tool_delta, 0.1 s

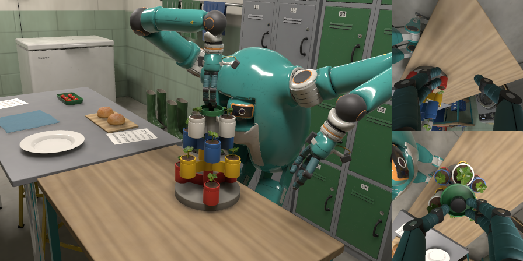R 60 327 1171, 0 100 0, -18 0 -98, 29, tips 0 -24 146, 12 24 147, -12 21 147. L 295 475 927, -42 90 11, -25 0 -97, 61, tips 0 40 146, 12 -39 147, -12 -39 147. Base. Camera 675, 1 35 94, 100 -3 0

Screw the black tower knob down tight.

R483488475500500500533t500481500i500518500m500520500 L500500500500500500501t500501500i500500500m500499500 B500500500
